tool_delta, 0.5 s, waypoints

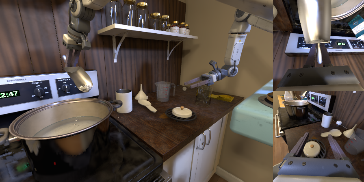R 309 168 726, -95 32 -6, -6 0 100, 70. L -293 44 566, -46 83 31, -60 -4 -80, 16. Camera 355, 0 27 96, 100 1 0

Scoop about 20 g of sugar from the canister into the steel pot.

R500500500 L530605464486465480484
